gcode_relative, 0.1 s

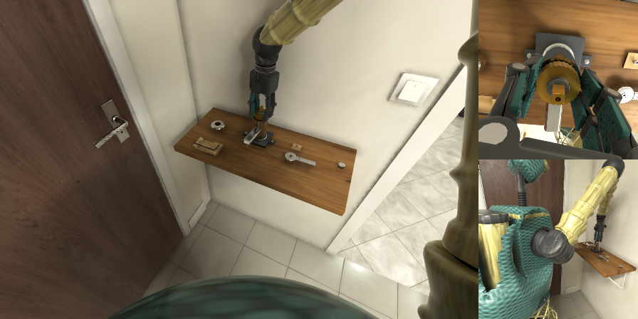R 786 -132 128, 0 0 -100, -67 -75 0, 47. Base. Head -4 47. Camera 129 -6 585, 68 -5 -73, -7 -100 0

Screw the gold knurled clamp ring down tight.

G91 G1 X0.0 Y0.0 Z0.0 A0.0 B-0.1 C-12.5 S37.0
